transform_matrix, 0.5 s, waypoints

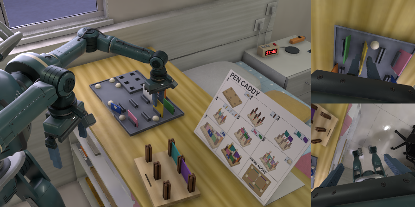R 352 -27 332, 0 0 -100, 0 -100 0, 110. L 365 569 69, -1 0 -100, -60 -80 0, 20. Base. Camera 799 -563 980, -29 74 -60, 93 37 1
right matrix: 1.000 0.000 0.000 0.352 0.000 -1.000 0.001 -0.027 0.000 -0.001 -1.000 0.332; gripper: 0.110
left matrix: 0.801 -0.599 -0.006 0.365 -0.599 -0.801 0.001 0.569 -0.005 0.002 -1.000 0.069; gripper: 0.020
base: 0.000 0.000 0.000

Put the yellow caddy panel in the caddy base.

right matrix: 1.000 -0.001 0.000 0.352 -0.001 -1.000 0.001 -0.027 0.000 -0.001 -1.000 0.332
left matrix: 0.801 -0.599 0.003 0.365 -0.599 -0.801 0.004 0.569 -0.001 -0.005 -1.000 0.068; gripper: 0.002
